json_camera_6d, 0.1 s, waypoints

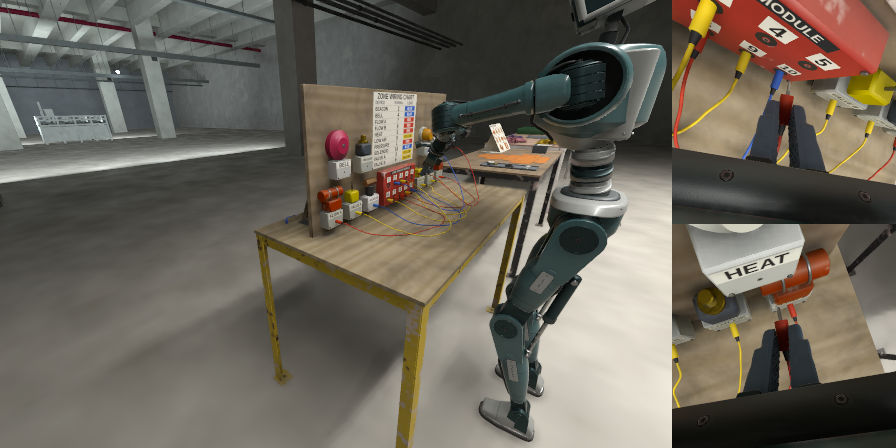R 621 -424 1507, -18 61 77, 75 -43 51, 11. L 408 -243 1316, -20 56 80, 47 -66 58, 11. Base. Camera 420, -2 -93 -37
{"right": {"position": [0.621, -0.424, 1.507], "rotation": [-0.640, -0.671, 0.374, 0.746, -0.426, 0.513], "gripper": 0.011}, "left": {"position": [0.408, -0.243, 1.316], "rotation": [-0.859, -0.493, 0.135, 0.472, -0.662, 0.583], "gripper": 0.011}, "base": [0.000, 0.000, 0.000]}

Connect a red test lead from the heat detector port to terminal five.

{"right": {"position": [0.607, -0.418, 1.520], "rotation": [-0.726, -0.622, 0.293, 0.647, -0.473, 0.598], "gripper": 0.000}, "left": {"position": [0.408, -0.231, 1.349], "rotation": [-0.802, -0.555, 0.220, 0.586, -0.662, 0.468], "gripper": 0.000}, "base": [0.000, 0.000, 0.000]}
